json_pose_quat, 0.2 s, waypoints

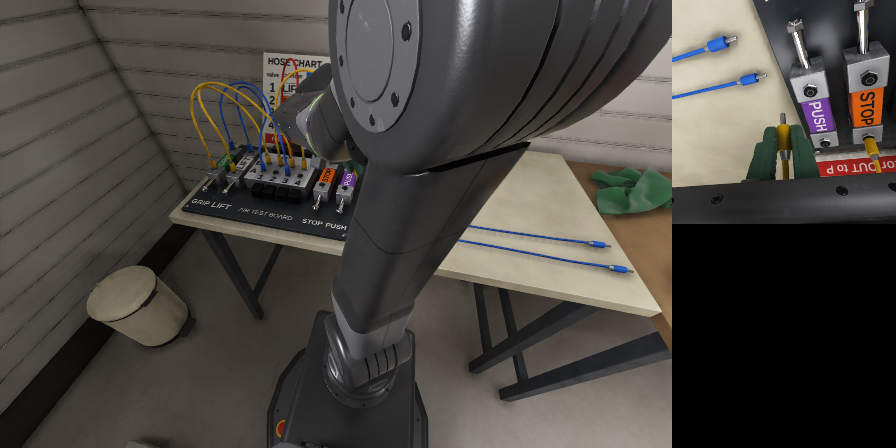R 430 91 129, 36 -22 -91, 25 96 -13, 13. Base. Head 13 48. Camera -93 18 506, 65 15 -74, 23 -97 0
{"arm": {"position": [0.430, 0.091, 0.129], "rotation": [0.195, 0.112, 0.970, -0.092], "gripper": 0.013}, "base": [0.000, 0.000, 0.000], "head": [0.228, 0.839]}

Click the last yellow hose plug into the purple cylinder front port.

{"arm": {"position": [0.429, 0.108, 0.130], "rotation": [0.262, 0.141, 0.952, -0.077], "gripper": 0.000}}
